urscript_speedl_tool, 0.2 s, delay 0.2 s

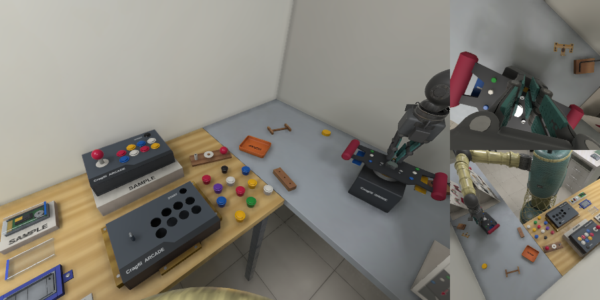R 550 423 479, 6 99 10, 85 0 -53, 13. Base. Camera 575, 0 65 76, 100 0 0

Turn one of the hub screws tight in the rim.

speedl(in_tool([0.000, -0.022, 0.002, 0.15, -0.01, -1.18]), a=5)
rq_move(226)
set_base([0.000, 0.000, 0.00])
